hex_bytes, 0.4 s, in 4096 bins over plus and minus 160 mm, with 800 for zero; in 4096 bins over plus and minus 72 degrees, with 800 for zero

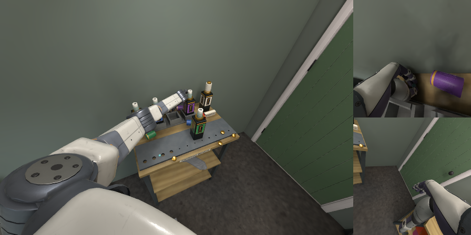R 587 373 -4, 0 100 0, 53 0 85, 96, tips 15 -12 123, 21 106 124, 4 106 125, -13 107 122, -28 104 102. L -48 628 703, 4 100 4, 83 -1 -56, 7, tips 15 -36 124, 24 -57 125, 6 -58 125, -10 -40 64, -21 -39 58. Base. Head 32 44. Camera 643, 0 69 72, 100 0 0

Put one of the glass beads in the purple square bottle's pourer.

8008008008008008000008008008008008008008008008008008008008008008008048027BC800800800FFF8008008008008008008008008008008008007FD7FE7F2800800800800800
